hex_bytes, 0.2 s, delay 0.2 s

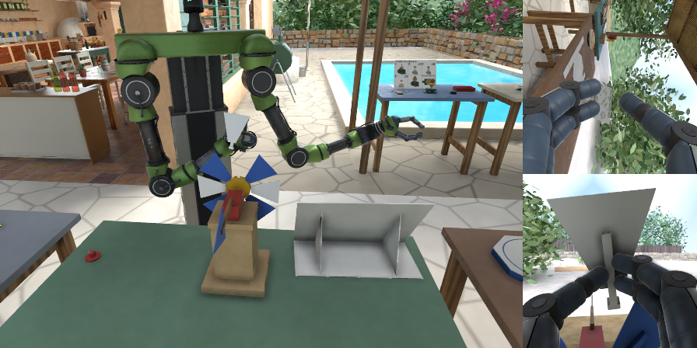R -94 355 1014, -22 -43 -88, -96 -9 28, 2, tips 0 -9 144, 12 10 146, -12 10 146. L 672 464 1349, 90 6 -44, 4 -100 -7, 17, tips 0 18 145, 12 -17 147, -12 -16 146. Base. Camera 797, -1 44 90, 100 2 0

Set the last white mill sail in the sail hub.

6877B480086A6A7851FFF800800800800800800800800800800800800800800800DCA800800800800800800800800800800800800
